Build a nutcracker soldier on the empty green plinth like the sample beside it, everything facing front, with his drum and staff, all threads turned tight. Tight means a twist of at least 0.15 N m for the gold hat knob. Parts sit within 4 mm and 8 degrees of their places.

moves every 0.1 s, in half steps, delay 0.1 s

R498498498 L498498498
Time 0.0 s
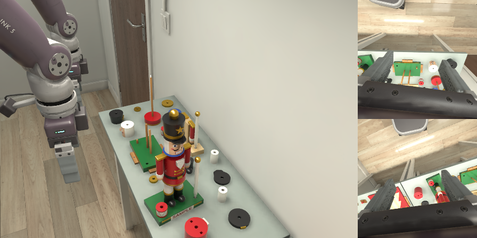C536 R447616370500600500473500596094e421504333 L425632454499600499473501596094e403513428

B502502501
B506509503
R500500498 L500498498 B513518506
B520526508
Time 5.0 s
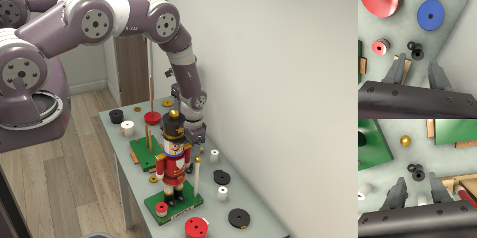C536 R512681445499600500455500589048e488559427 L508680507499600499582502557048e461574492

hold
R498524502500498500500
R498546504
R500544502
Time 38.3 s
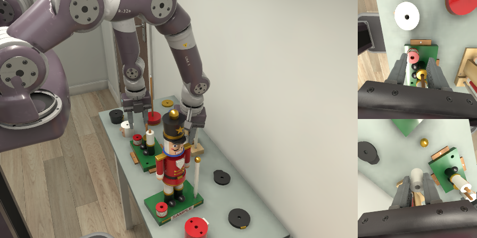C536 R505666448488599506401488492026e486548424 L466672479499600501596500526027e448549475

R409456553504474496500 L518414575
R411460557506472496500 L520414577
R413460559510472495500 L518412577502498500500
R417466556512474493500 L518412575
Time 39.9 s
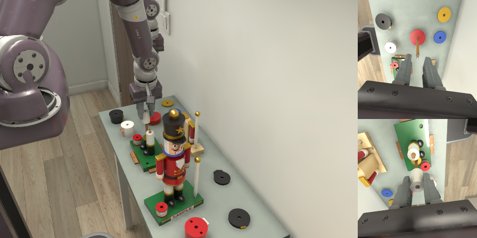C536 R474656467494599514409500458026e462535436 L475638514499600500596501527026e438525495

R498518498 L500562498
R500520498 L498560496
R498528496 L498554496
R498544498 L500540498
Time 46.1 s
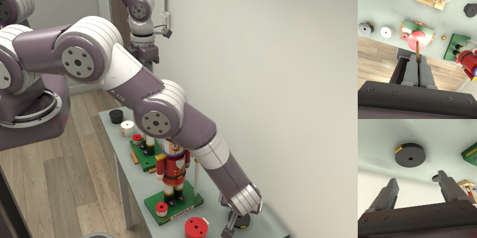C536 R548684397518579558405499530082e494583372 L476622462499600500553501415007e430513466

L496498502
R498498500
hold
hold
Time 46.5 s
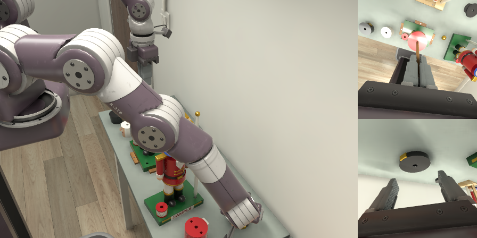C536 R548687396520577561405500532082e492589369 L476622462499600500553501415007e430513466

hold
hold
R498498502 L496498504
hold
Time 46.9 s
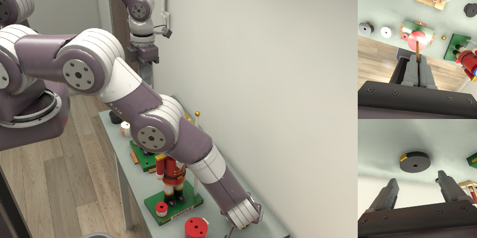C536 R548687396520577561405500532082e492589369 L476622462499600500553501415007e430513466

R498496502
hold
hold
R498510502500502500500 L496506500
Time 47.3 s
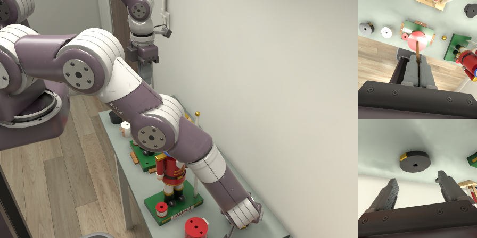C536 R548687396520577561405500532082e492589369 L476622463499600500553501416007e430513466

R498524504500504502500 L496514502498500500500
R496528504 L496518502
R498522504498502500500 L498514502
R498516502 L496512502
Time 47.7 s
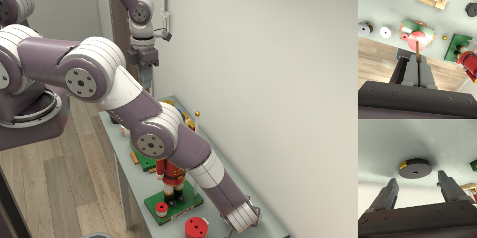C536 R548691397520577560406499533082e492594370 L476625463498600500553500415007e431514466

R498508500 L496512502
R498504500 L496518502
L496524502
L494524502
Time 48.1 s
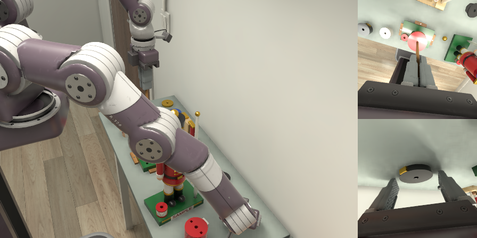C536 R548694397521577560406499534082e491597370 L476626463499600500554501416008e432515466

hold
R498498502500500500477
hold
hold
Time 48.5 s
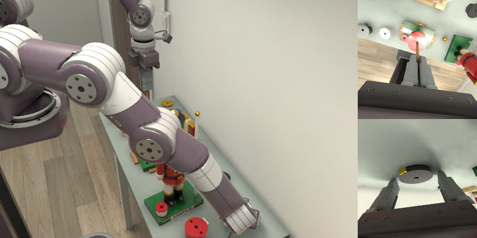C536 R548694397521577560406499534065e491597370 L476626463499600500554501416007e432516466

hold
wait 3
R500496502
hold
R500498504
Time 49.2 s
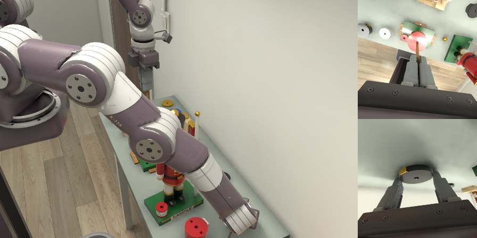C536 R548694397521577560406499534062e491597370 L476626463499600500554501416007e432516466

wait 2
R498498500
hold
L492508502
L492498502
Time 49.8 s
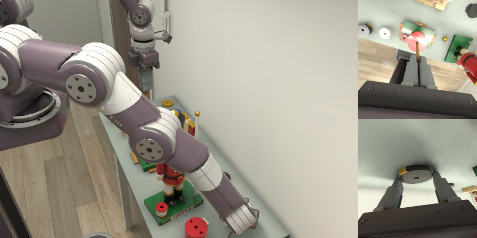C536 R548694397521577560406499534062e491597371 L476626463499600500554501416007e432516466

L494488500
L496480500
hold
hold
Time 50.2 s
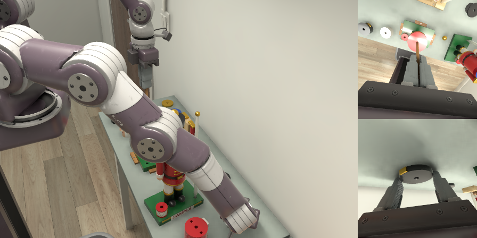C536 R549694397521577560406499534062e491597370 L476625463498600500553500416007e431514466

L496498500
hold
hold
L498506502500500498500
L498514502
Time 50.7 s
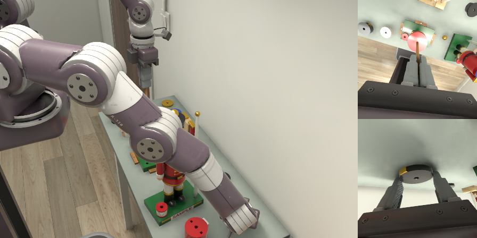C536 R549694397521577560406499534062e491597370 L476624463498600500553500415007e431514466

L496516502500502498500
L496516500
L496516500
L498518500
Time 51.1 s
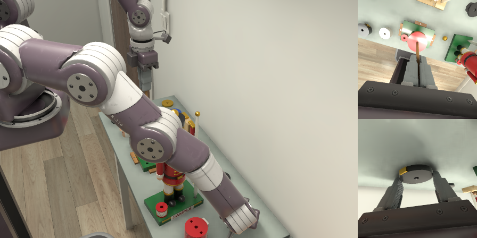C536 R549694397521577560406499534062e491597370 L476627463499600500553500415007e432515466

L498518502
hold
L498498500
hold
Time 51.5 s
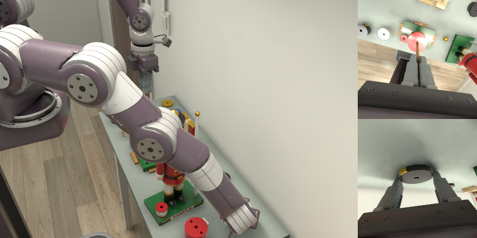C536 R549694397521577560406499534062e491597371 L476630463499600500553500415007e433517466

R498492500 L496498500500500498522
R498470500494504504500
R494446498485508511500 L498498500
R490426499473512519500
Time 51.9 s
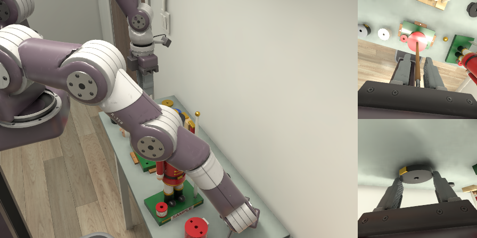C536 R549692397521578558406499535062e492593371 L476630463500600500553500415029e433517466

R484416499465516528500 L496496500
R478414503461520530500 L496478500
R474414507461520530500 L496456500
R469414512463520530500 L496436500502498500500
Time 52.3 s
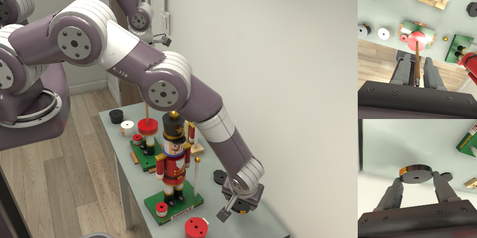C536 R546676397512592537412493547062e496567378 L476628463500600500553500415029e432516466

R465414516463520528500 L496430500
R457416524465520526500 L498438500
R450414535465522526500 L498452504500498502500
R442416543469526522500 L497468520500484500500
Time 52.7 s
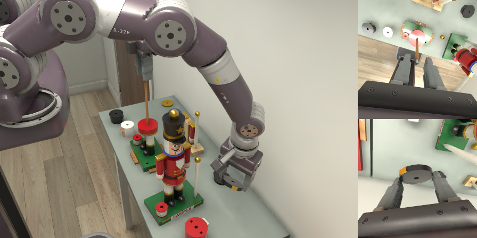C536 R539659400497599512422490562062e497547389 L476615462500600501554501416029e426508466

R436422549471526518500 L496482540500464500500
R431428556475526513500 L493500560500444500500
R429436562480528509500 L492514573500432500500
R427442566486528503500 L492522577500426500500
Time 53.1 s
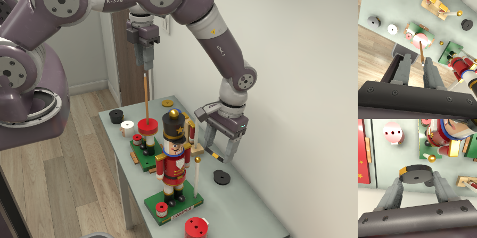C536 R527642410486599493436496576062e490533401 L476611470499600500572501431029e424506469

R425446568490528495500 L494522576500424500500e508518534
R425448570493528488500e442440541 L494522576502424498500e503516520
R428450572497528484500 L492522577502424498500
R432450572501526478500 L494522576502426500500
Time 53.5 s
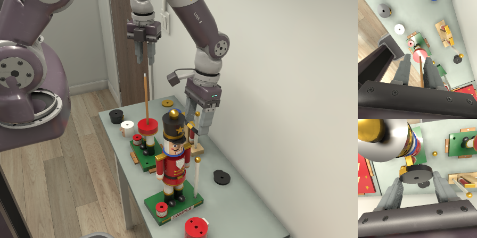C536 R514633422486598488450504587062e479521410 L475615484499600500596501472029e425510477

R432452572505526472500 L494526574502426500500
R434450572508526466500 L497530558502432498500
R434450572510526459500 L496536538502444498500
R436448571512526453500 L497524516502466500500
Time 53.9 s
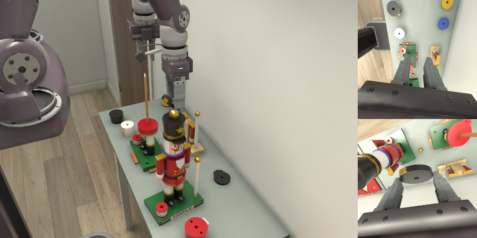C536 R500622437503599490469510595062e462509415 L474620500499600500597501526029e428513484

R439448569514524451500 L498508502
R439446569515524447500
R443448569517524445500
R457470554516522451500
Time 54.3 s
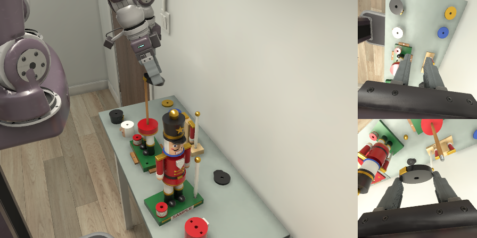C536 R485610454540592495493509599062e441505416 L474624503499600500589501545029e430516486

R472494537512516461500 L500500500
R487502519507510478500
R494502504504504492500
hold
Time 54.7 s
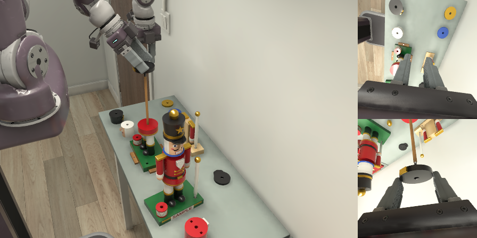C536 R478607463564577495507501600062e432510421 L474625503499600501589500545029e430516486

hold
R500498496
hold
L498498498
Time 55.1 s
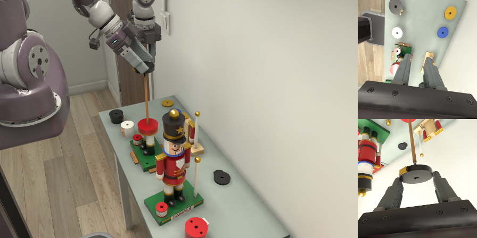C536 R478607463564577495507500600062e432510421 L474625503499600501589500545029e430516486

R498498498
L500498496
hold
hold
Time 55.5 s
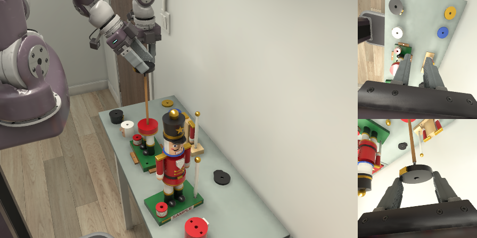C536 R479607463564577495507500600062e432510421 L474625503499600501589500545029e430516486

hold
R500510498500500502500 L498498498
R500520496500500504500
R500522496
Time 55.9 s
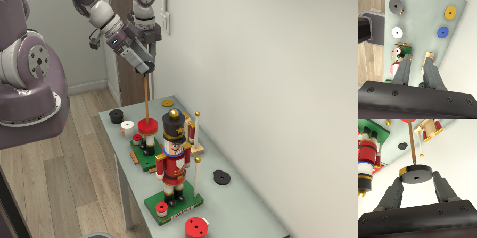C536 R479608463563577495507500600062e433510421 L474624503499600501589500545029e430516486

R500520498
R498522498
R496528498
R498546498502500500500
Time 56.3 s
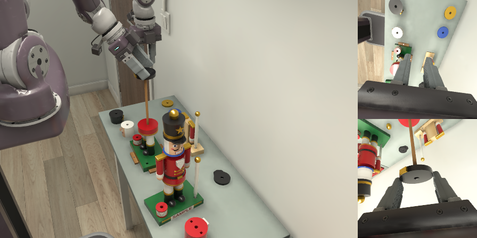C536 R479612463562578495507500600062e433513423 L474625503499600501589500545029e430516486

R498564498
R498574498
R498578498
R498576498
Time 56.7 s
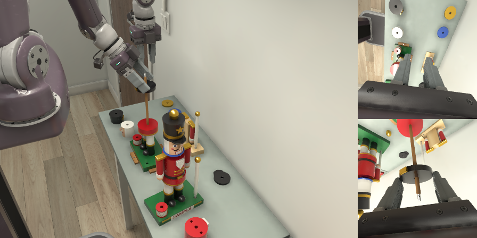C536 R479626463562578495508500600062e435522429 L474624503499600501589500545029e430516486

R498576498
R496578498
R498578498
R498576500
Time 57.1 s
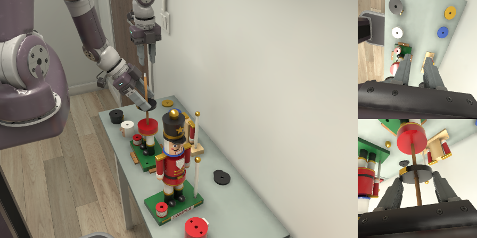C536 R479643463562578495508500600062e436535435 L474624503499600501589500545029e430516486

R498572500
R496556498
R498534498
R498516498
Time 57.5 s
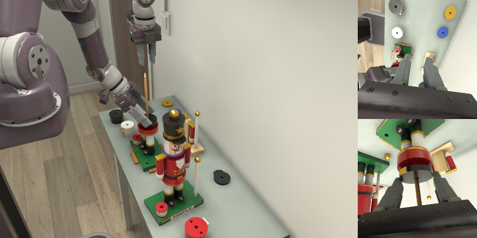C536 R479657463563578495508500600062e436548439 L474625503499600501589500545029e430516486

hold
hold
hold
R498500498500500500511
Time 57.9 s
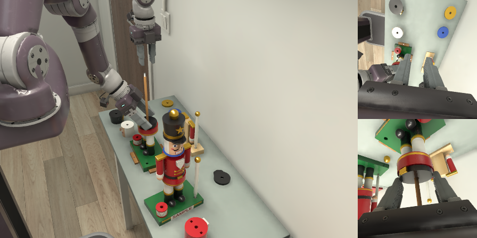C536 R479659463563578495508500600062e437550439 L474624503499600501589500545029e430516486

hold
hold
hold
R500494498
R500470498
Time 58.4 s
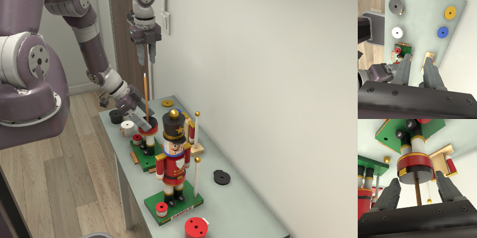C536 R478660463563578495508500600073e436550439 L474625503499600501589500545029e430516486

R500444498
R500424496
R500414494
R502410494
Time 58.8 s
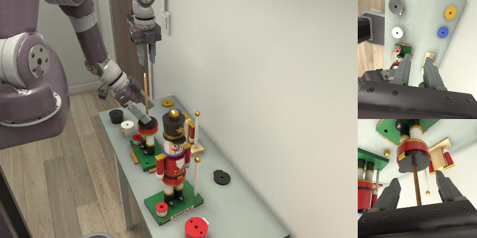C536 R479650463562578496507500600073e436541436 L474625503499600501589500545029e430516486

R504410492
R505410488
R507408484
R509410480
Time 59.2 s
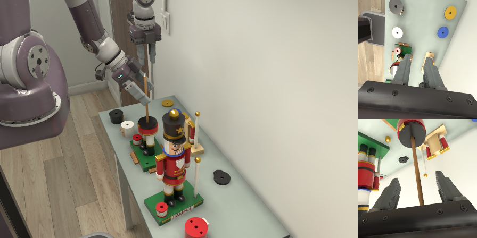C536 R479631462562578496507499600073e435526429 L474625503499600501589500545029e430516486

R511412473
R516410465
R522412453498502500506
R529424436498502508500
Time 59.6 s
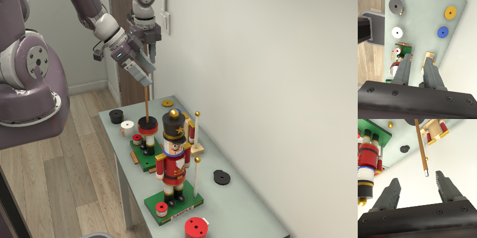C536 R482612457562578497507499600073e434512417 L474625503499600501589500545029e430516486

R534438420499502516500
R537460410499502522500
R541478402499502524500
R543492398501500522500
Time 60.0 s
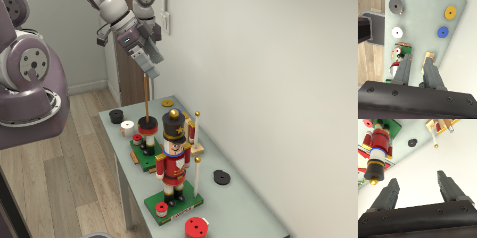C536 R489599442554584497507500600079e434501401 L474624503499600501589500545029e430516486

R543498400501500522500
R543502398499502522500
R541504400499502522500
R541508402499502522500
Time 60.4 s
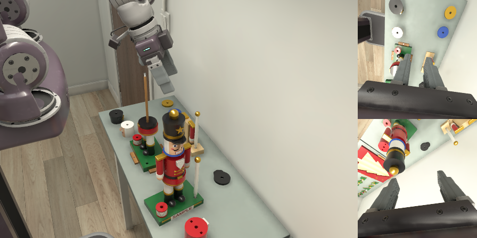C536 R499599421539592498507499600079e438495393 L474624503499600501589500545029e430516486

R543512400499500524500
R543520400499500524500
R539530404501502522500
R534550414501502522500
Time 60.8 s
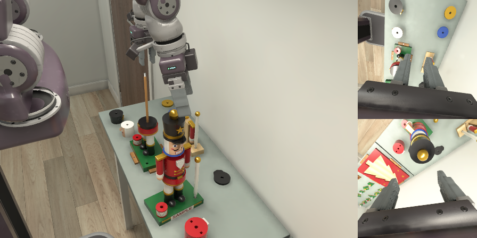C536 R508602401522598499507500600079e450493390 L474625503499600501589500545029e430516486

R528570426499500522500
R521588443499500522500
R514596455499500522500
R508602466501500522500
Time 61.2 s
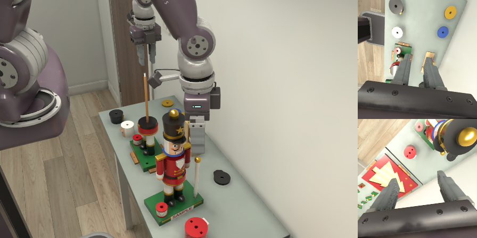C536 R515616385505600500507500600079e469503384 L474624503499600501589500545029e430516486

R505606474501500522500
R501608480501500520500
R499610486499500522500
R497608490501500522500
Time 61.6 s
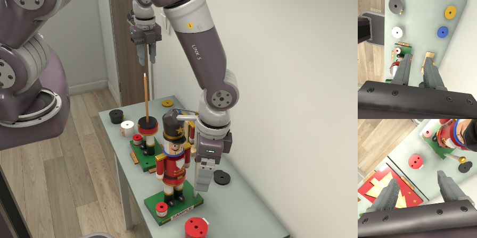C536 R516635380490599501507500600079e487521380 L474624503499600501589500545029e430516486

R496608492501500522500
R496610494501502520500
R494604496501500520500
R492586498501500516500
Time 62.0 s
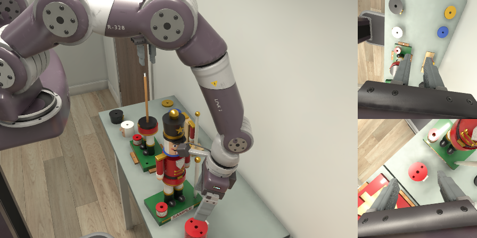C536 R516659378473596502507500600079e498545379 L474624503499600501589500545029e430516486

R494564500501500512500e532570498 Le502504500
R496534500
R494512500
hold
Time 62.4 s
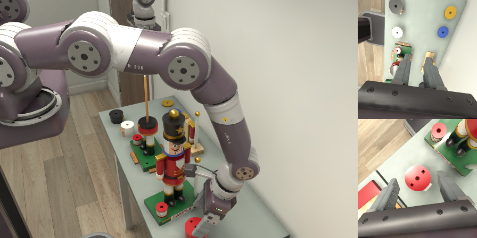C536 R515676378462592502507500600079e504560378 L474624503499600501589500545029e429516486

hold
R498518500500500500500
R498536500
R498544500
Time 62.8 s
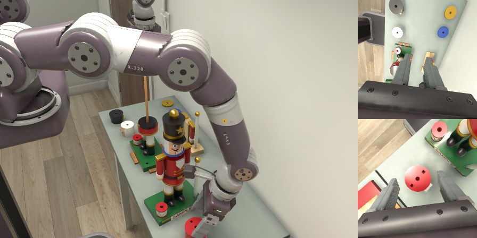C536 R515676378462593502507500600079e504562378 L474624503499600501589500545029e430516486

R498540500
R498532500
R498520500
hold
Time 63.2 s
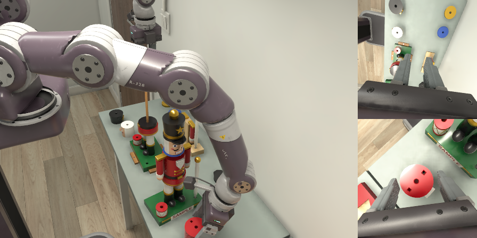C536 R515685377461592502507500600079e504571378 L474624503499600501589500545029e430516486

R496500500
R498498500500500500477
R498498500
hold
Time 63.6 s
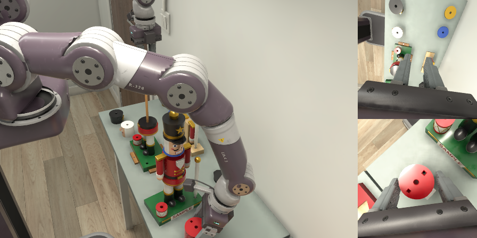C536 R515687377462592502507500600074e504572378 L474624503499600501589500545029e430516486

hold
R496498500500500500492
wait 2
R498498502
hold
R498492500 L496494502
R498470500500492500500 L492478508
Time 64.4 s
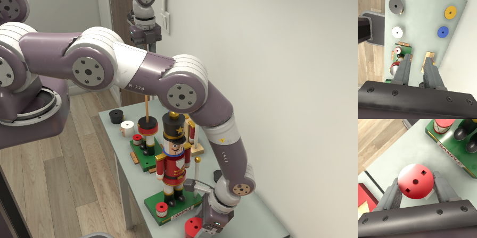C536 R515687377461592502507500600064e504573378 L474624503499600501589500545029e430516486

R496442498500482502500 L487458519
R494418498500468506500 L478446537
R492406500501458510500 L475442549
R488404503501452510500 L476452547
